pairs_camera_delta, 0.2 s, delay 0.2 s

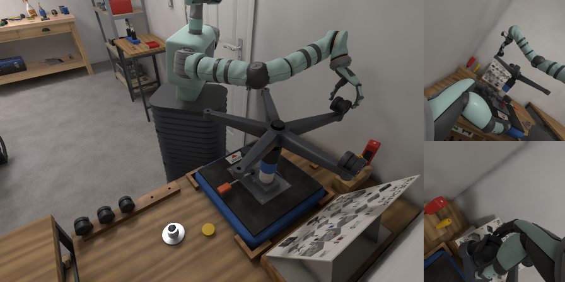R 462 -140 789, -15 87 46, 59 46 -67, 69, tips 13 -2 104, 18 80 105, 3 80 105. L 177 -313 1268, -62 58 -53, -78 -38 50, 50, tips 12 -8 105, 18 -71 105, 3 -70 105. Base. Camera 839, -3 -77 -64

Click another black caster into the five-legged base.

R: position x=+0 y=-17 z=-14 rotation rx=+0.0 ry=+0.0 rz=+0.1 thumb thumb_x=+0 thumb_y=+0 thumb_z=+0 index index_x=+0 index_y=+0 index_z=+0 middle middle_x=+0 middle_y=+0 middle_z=+1 | L: position x=+0 y=+0 z=+0 grip=+1 thumb thumb_x=+0 thumb_y=+0 thumb_z=+0 index index_x=+0 index_y=+0 index_z=+0 middle middle_x=+0 middle_y=+0 middle_z=-1 | base forward=+0 left=+0 turn_left=+0.0
